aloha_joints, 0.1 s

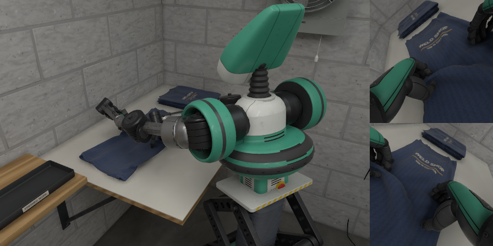R joints 80 -18 -91 57 33 -100 130, 534 156 819, 21 11 -97, 62 -78 5, 66, tips 16 7 124, 21 88 126, 4 86 125, -13 86 122, -27 85 109. L joints 79 25 -55 28 98 -74 -68, 669 241 818, -7 -8 -99, -48 87 -4, 2, tips 18 -46 117, 20 -63 123, 4 -64 123, -12 -70 122, -28 -71 109. Torso joints 212. Base. Camera -575 655 1563, 76 -45 -47, -51 -86 1
[1.383, 0.438, -0.968, 0.490, 1.707, -1.285, -1.184, 0.02, 0.018, -0.046, 0.117, 0.020, -0.063, 0.123, 0.004, -0.064, 0.123, -0.012, -0.070, 0.122, -0.028, -0.071, 0.109, 1.403, -0.316, -1.582, 0.991, 0.576, -1.738, 2.269, 0.68, 0.016, 0.007, 0.124, 0.021, 0.088, 0.126, 0.004, 0.086, 0.125, -0.013, 0.086, 0.122, -0.027, 0.085, 0.109, 0.212, 0.000, 0.000, 0.000]

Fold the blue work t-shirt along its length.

[1.390, 0.426, -0.967, 0.465, 1.706, -1.287, -1.195, 0.00, 0.019, -0.062, 0.110, 0.020, -0.044, 0.117, 0.004, -0.055, 0.121, -0.012, -0.060, 0.122, -0.028, -0.063, 0.109, 1.401, -0.316, -1.583, 0.986, 0.576, -1.731, 2.268, 0.60, 0.015, 0.012, 0.124, 0.021, 0.086, 0.126, 0.004, 0.081, 0.125, -0.013, 0.081, 0.122, -0.027, 0.081, 0.109, 0.212, 0.000, 0.000, 0.000]
